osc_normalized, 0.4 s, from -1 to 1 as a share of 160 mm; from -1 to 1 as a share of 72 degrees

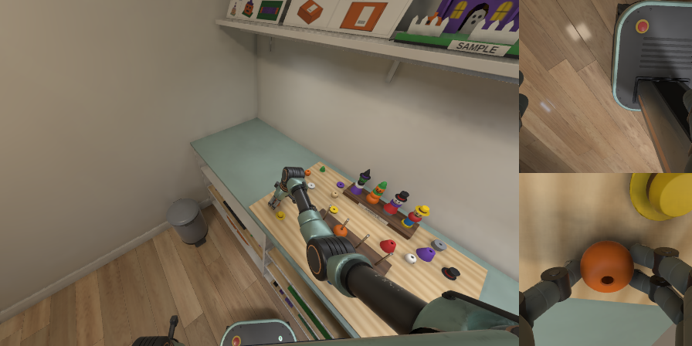R 632 -114 830, 17 19 -97, -74 67 0, 35, tips 0 -26 145, 12 27 146, -12 25 146. L 125 250 736, 0 0 -100, -1 -100 0, 126, tips 0 75 145, 12 -74 147, -12 -74 147. Base. Camera 133 -4 1544, 70 -4 -71, -5 -100 0

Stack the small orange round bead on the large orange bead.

[-0.008, -0.004, 0.015, 0.000, 0.000, 0.000, 0.70, 0.000, -0.009, 0.004, 0.000, 0.002, 0.001, 0.000, 0.009, 0.003, 0.000, 0.000, 0.000, 0.000, 0.000, 0.000, -1.00, 0.000, 0.000, 0.000, 0.000, 0.000, 0.000, 0.000, 0.000, 0.000, 0.000, 0.000, 0.000]
